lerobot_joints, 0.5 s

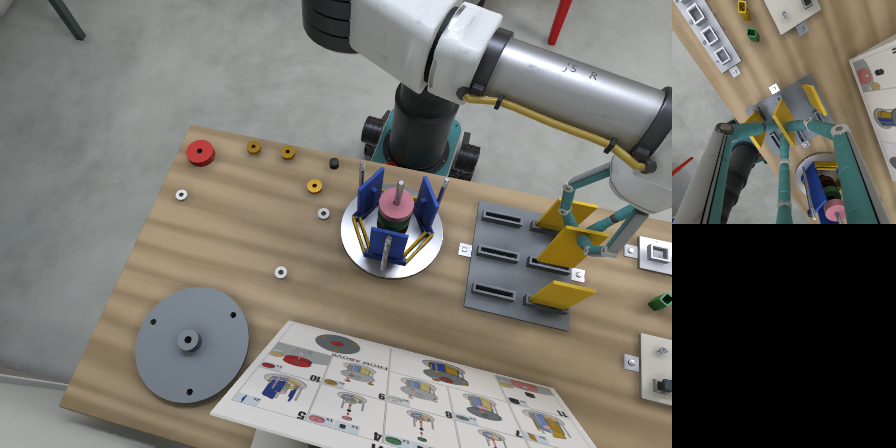R joints 103 -17 -90 63 -83 91 -47, 434 297 146, 0 0 -100, 60 -80 0, 10, tips 0 -12 199, 7 5 196, -11 8 200. Torso joints 289. Camera 782 75 738, -37 -17 -91, -35 94 -3
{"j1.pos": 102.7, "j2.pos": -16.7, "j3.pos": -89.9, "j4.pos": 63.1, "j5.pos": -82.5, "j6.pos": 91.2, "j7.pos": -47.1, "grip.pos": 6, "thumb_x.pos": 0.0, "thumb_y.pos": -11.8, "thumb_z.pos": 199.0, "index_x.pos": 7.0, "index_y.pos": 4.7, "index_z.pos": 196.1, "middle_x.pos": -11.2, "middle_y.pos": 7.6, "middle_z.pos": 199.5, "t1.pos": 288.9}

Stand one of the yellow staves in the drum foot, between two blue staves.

{"j1.pos": 102.3, "j2.pos": 2.2, "j3.pos": -87.6, "j4.pos": 80.9, "j5.pos": -83.2, "j6.pos": 93.5, "j7.pos": -83.7, "grip.pos": 0, "thumb_x.pos": 0.0, "thumb_y.pos": -7.2, "thumb_z.pos": 197.8, "index_x.pos": -2.6, "index_y.pos": -1.6, "index_z.pos": 192.0, "middle_x.pos": -4.3, "middle_y.pos": 6.9, "middle_z.pos": 197.4, "t1.pos": 288.9}
